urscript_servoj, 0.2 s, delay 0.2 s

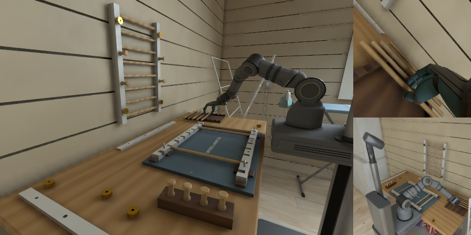R joints 6 60 -43 87 -65 -52 69, 579 -252 30, 26 2 -97, 97 5 26, 18, tips 12 24 104, 18 55 105, 4 55 105. Torso joints 575. Base. Camera 211 922 309, 45 -86 -24, -88 -47 0
servoj([0.1060, 1.0500, -0.7470, 1.5129, -1.1404, -0.9158, 1.1970])
rq_move(199)
set_thumb([0.012, 0.024, 0.104])
set_index([0.018, 0.055, 0.105])
set_middle([0.004, 0.055, 0.105])
set_torso([0.575])
set_base([0.000, 0.000, 0.0000])

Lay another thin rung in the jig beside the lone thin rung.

servoj([0.1088, 1.0572, -0.7423, 1.5105, -1.1334, -0.9142, 1.1897])
rq_move(206)
set_thumb([0.013, 0.027, 0.104])
set_index([0.018, 0.051, 0.105])
set_middle([0.004, 0.052, 0.105])
